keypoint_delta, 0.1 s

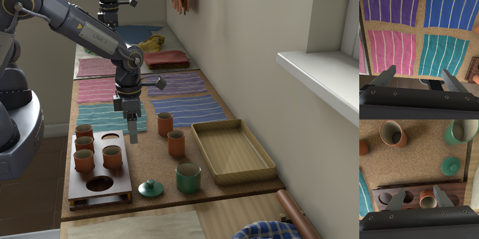R -141 554 1013, 0 100 0, 19 0 -98, 68. L -254 433 1487, 0 100 0, 19 0 -98, 110. Base. Camera 676, -1 45 89, 100 1 0

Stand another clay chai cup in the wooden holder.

R525501517500499501500499501 L500500500500500500500500500 B500500500
